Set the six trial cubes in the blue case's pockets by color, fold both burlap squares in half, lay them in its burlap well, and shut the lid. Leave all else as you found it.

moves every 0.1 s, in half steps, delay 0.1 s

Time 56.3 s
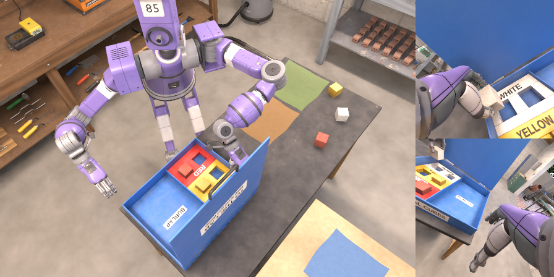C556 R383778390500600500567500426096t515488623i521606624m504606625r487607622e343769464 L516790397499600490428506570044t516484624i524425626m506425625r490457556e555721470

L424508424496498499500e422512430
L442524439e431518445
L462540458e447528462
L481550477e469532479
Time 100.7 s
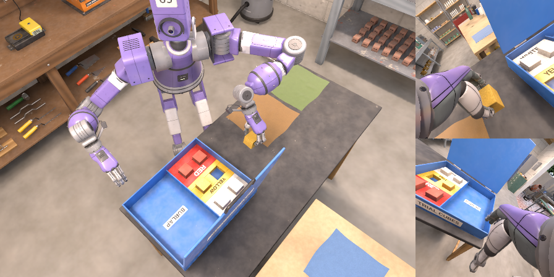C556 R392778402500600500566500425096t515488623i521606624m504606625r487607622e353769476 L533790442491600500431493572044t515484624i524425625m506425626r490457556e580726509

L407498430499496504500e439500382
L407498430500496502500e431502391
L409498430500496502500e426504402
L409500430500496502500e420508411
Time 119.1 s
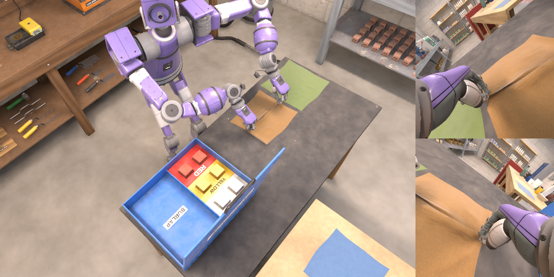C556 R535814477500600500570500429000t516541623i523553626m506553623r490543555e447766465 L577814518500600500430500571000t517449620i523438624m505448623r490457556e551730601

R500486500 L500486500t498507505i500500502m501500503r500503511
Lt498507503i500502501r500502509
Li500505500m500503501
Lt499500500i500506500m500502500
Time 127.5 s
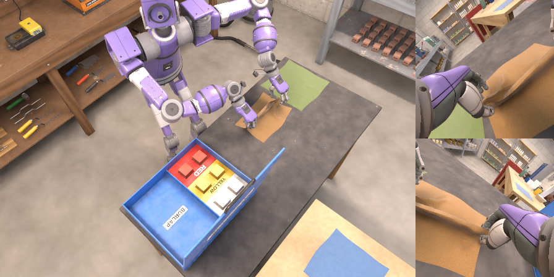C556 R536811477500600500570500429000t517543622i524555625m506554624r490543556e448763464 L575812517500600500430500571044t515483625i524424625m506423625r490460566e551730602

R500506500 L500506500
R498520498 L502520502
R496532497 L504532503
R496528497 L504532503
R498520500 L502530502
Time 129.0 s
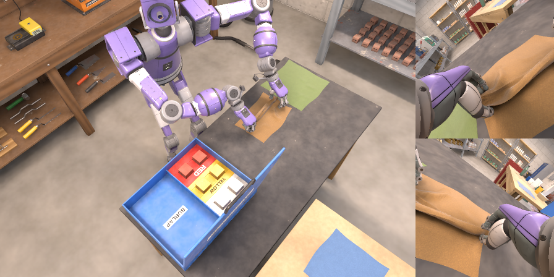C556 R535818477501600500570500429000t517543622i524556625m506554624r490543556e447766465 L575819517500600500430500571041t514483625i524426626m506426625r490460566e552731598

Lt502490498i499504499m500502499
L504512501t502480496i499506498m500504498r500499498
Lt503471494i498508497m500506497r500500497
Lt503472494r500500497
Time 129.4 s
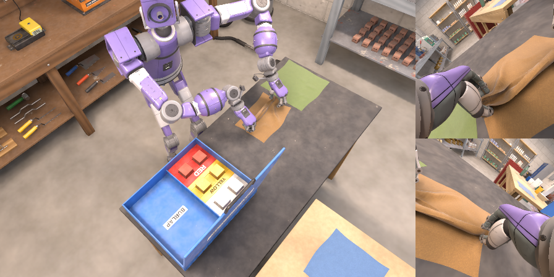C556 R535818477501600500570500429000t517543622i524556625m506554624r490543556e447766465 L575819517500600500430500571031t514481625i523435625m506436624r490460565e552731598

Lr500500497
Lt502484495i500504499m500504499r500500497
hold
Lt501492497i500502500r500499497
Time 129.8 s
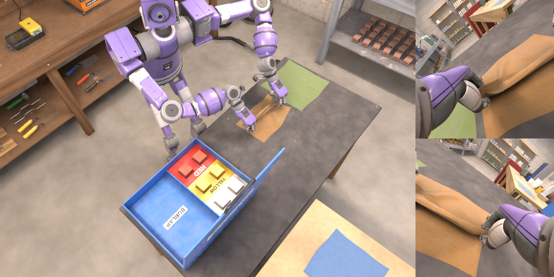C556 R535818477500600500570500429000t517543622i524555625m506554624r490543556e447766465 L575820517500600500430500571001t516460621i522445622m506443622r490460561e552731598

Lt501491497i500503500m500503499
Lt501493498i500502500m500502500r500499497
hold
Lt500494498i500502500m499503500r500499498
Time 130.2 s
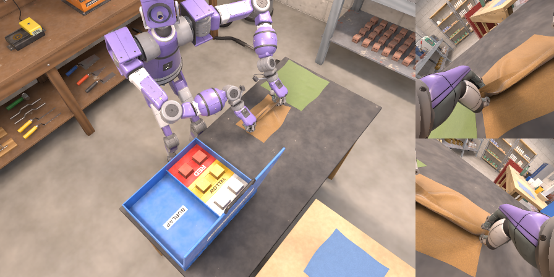C556 R535818477500600500570500429000t517543622i524555625m506554624r490543556e447766465 L575820517500600500430500571000t516459621i522445623m506444622r490459558e552731598

hold
Lt500494499r500499499
hold
L500504500
L500502500i500502500
hold
L502500500i500503500
hold
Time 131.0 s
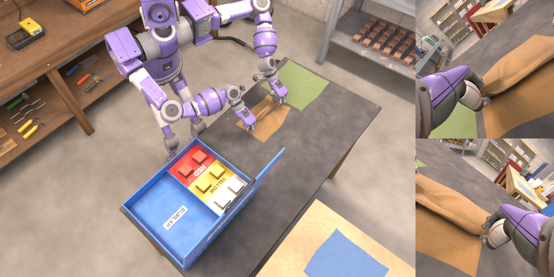C556 R535818477500600500570500429000t517543622i524555625m506554624r490543556e447766465 L575820517500600500430500571000t516459622i523445624m505445623r490457556e552731598

L500498500m500503499
L500498500t500493498
hold
Li499504499
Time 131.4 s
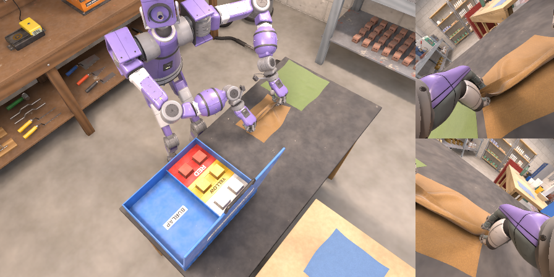C556 R535818477500600500570500429000t517543622i524555625m506554624r490543556e447766465 L575820517500600500430500571000t516459623i523445624m506445623r490457556e552731598

Lm500503499
Lt500493497m500504499
hold
R500504500 L500496500t500492497
R502502502 L498494498
R502498502 L498490498
R502492502 L498488498
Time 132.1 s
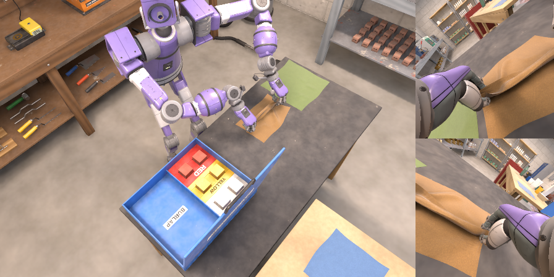C556 R536818477500600500570500429000t517543622i524555625m506554624r490543556e447766466 L575819517500600500430500571000t516460623i523445625m506446624r490457556e552731599

R500484500 L498482500
R500476500 L498476500
R500472500 L500472500
R500472500 L500474500
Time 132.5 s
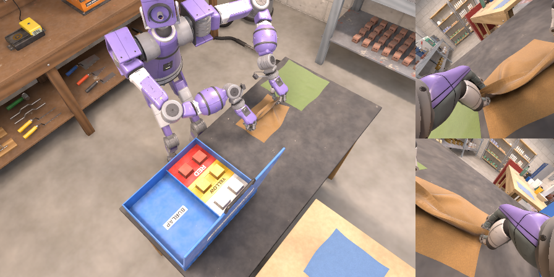C556 R536815477500600500570500429000t517543622i524555625m506554624r490543556e448765465 L575815517500600500430500571000t516459623i523445625m506446624r490457556e551730600

R500484500 L500484500
hold
hold
hold
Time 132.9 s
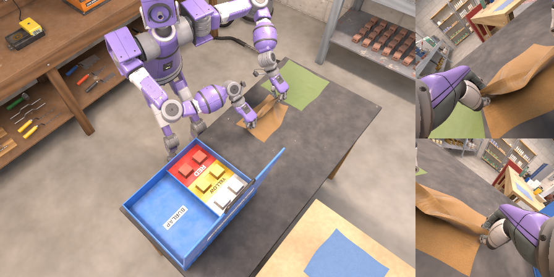C556 R536811477500600500570500429000t517543622i524555625m506554624r490543556e448764465 L575811517500600500430500571000t516459623i523445625m506446624r490457556e550730602

R500480500e503482490 L500478500
R500456500e509462483 L500454500
R500434500e511448477 L500436500
R500424500e514436476 L500426500
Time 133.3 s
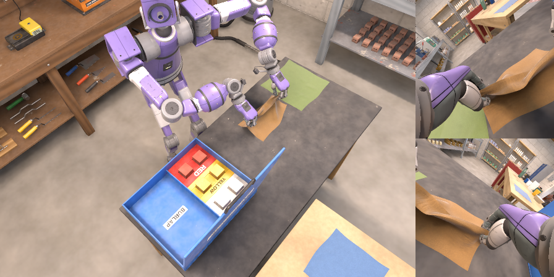C556 R536805477500600500570500429000t517543622i524555625m506554624r490543556e449760463 L575805517500600500430500571000t516459623i523445625m506446624r490457556e550729604

R498418500e512428475 L498416500
R495408495e510414475 L497408493
R482416483500506502500e496414471 L490416474502506500500
R467424467500512502500e483422465 L483424451502512500500
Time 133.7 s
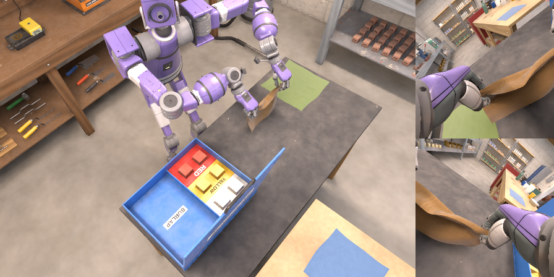C556 R535787477500600500570499429000t517543622i524555625m506554624r490543556e451745458 L575787516500600500430500571000t516459623i523445625m506446624r490457556e547728608

R451442452502518500500e463452460 L475442425500518500500
R440454443502522500500e453474461 L469456408500522500500
R434464438500524500500e449482462 L466462402500524500500
R435468436500524502500 L468466402500524500500e535482414
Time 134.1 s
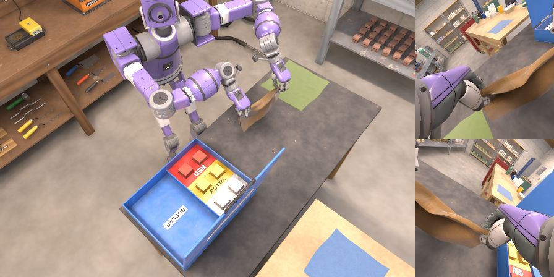C556 R524776467500600500560500420000t517543622i524555625m506554624r490543556e444734450 L569776500500600500441500580000t516459623i523445625m506446624r490457556e553727597

R436468440500524502500 L468468404500524500500i500505498e527480411
R438466442500524500500 L466466404498524500500e522476408
R438468440500524500500 L462468401500524500500e517476412
R442468443500524502500 L464466404500522500500
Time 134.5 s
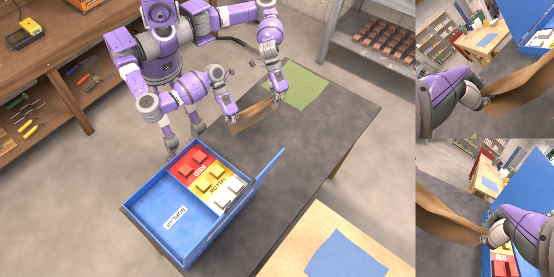C556 R511769454501600500545500411000t517543622i524555625m506554624r490543556e433730443 L562769480500600500455500590000t516459623i524446625m506446624r490457556e559723579

R452472452500520502500e462474484 L471474421500518500500i499504499
R463478466500514502500e464466486 L479480440498514500500
R481488481500508500500e479474493 L489490468498508500500
L496496489
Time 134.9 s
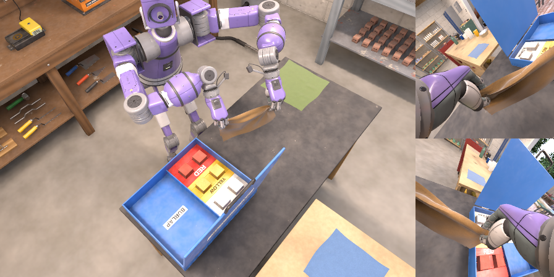C556 R501764445500600500533500406000t517543622i524555625m506554624r490543556e424726439 L556764464500600501467500594000t516459623i523446625m506446624r490457556e560719563

R500500500
hold
hold
hold
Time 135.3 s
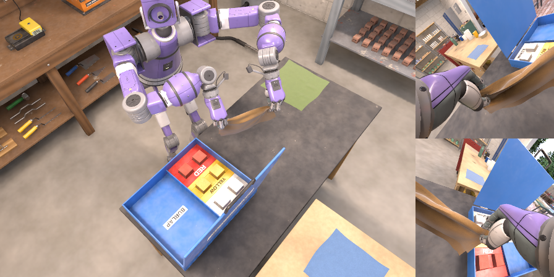C556 R501763445500600500532500405000t517543622i524555625m506554624r490543556e423724439 L556764464500600500467500594000t516460623i523446625m506446624r490457556e560718561

B501500498
B504501491
B508502479
B513503466
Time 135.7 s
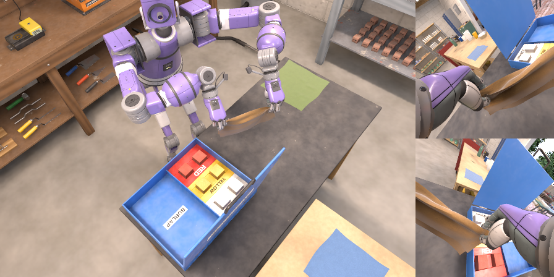C556 R500763444500600500531500405000t517543622i524555625m506554624r490543556e423724439 L555763462500600500469500595000t516460623i523446625m506446624r490457556e560718560

B518504454
B522505446
B526505437
B529506430
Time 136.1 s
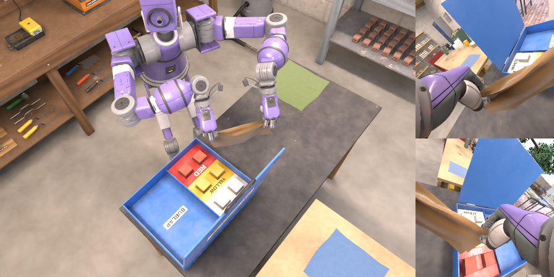C556 R489763429500600500517500402000t517543622i524555625m506554624r490543556e414724436 L546764439500600500482500598000t516460623i523446625m506446624r490457556e565718539

B531506424
B532506420
B533506418
B533506419
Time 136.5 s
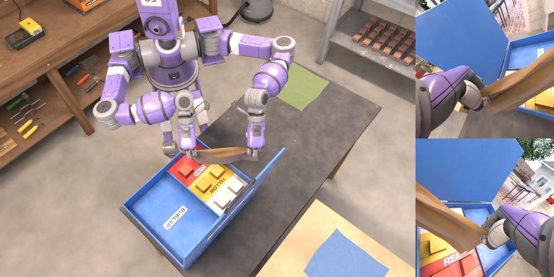C556 R469764409500600500495500400000t517543622i524555625m506554624r490543556e397724432 L527764407500600500504500600000t516459623i523446625m506446624r490457556e567718501

B532506422
B530506425
B528505431
B525505437
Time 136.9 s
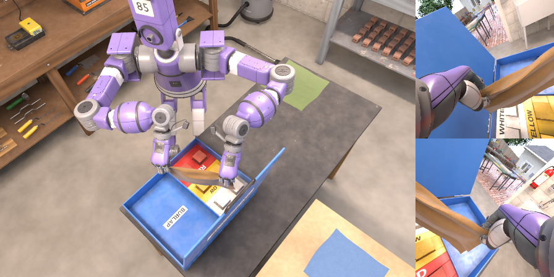C556 R445764394500600500473500404000t517543622i524555625m506554624r490543556e379724433 L500764379500600500527500596000t516459623i523446625m506446624r490457556e560718461

B521504447
B517504456
B513503469
B508502480
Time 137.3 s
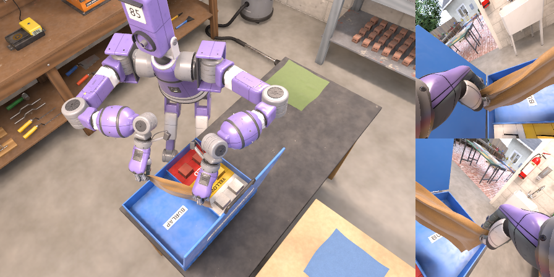C556 R427764388500600500459500409000t516543622i524555625m506554624r490543556e367724436 L480764364501600500540500592000t516459623i523446625m506446624r490457556e550718435

hold
hold
hold
hold
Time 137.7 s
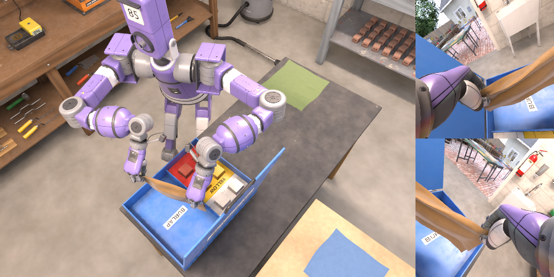C556 R424763387500600500457500410000t516543622i524555625m506554624r490543556e364724437 L477764363500600500542500591000t516459623i523446625m506446624r490457556e547718429

hold
hold
hold
hold
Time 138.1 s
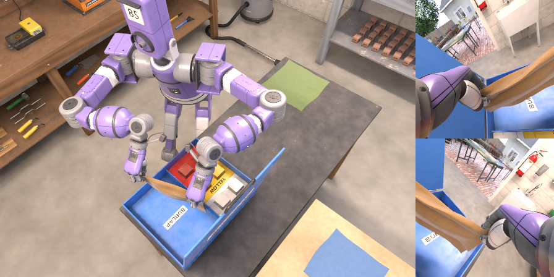C556 R424764387500600500457500410000t516543622i524555625m506554624r490543556e364724437 L477764362500600500542500591000t516459623i523446625m506446624r490457556e548718430

hold
hold
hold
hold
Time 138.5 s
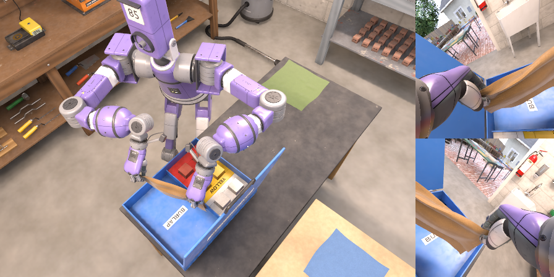C556 R424764387500600500457500410000t516543622i524555625m506554624r490543556e364724437 L477764363500600500542500591000t516459623i523446625m506446624r490457556e548718430

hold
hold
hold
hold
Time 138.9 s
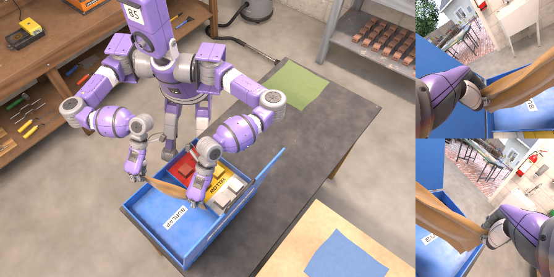C556 R424764387500600500457500410000t516543622i524555625m506554624r490543556e364724437 L477764363500600500542500591000t516459623i523446625m506446624r490457556e548718430

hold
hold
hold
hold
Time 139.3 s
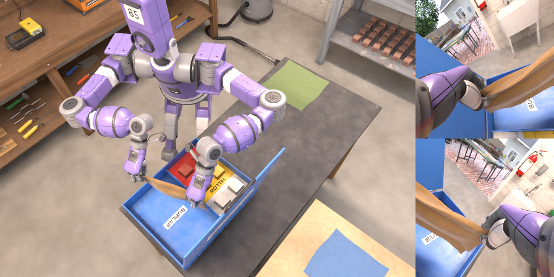C556 R424764387500600500457500410000t516543622i524555625m506554624r490543556e364724437 L477764363500600500542500591000t516459623i523446625m506446624r490457556e548718430

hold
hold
R492502489500506500500 L485502478500506500500
R483502475500514500500 L469502451500514500500
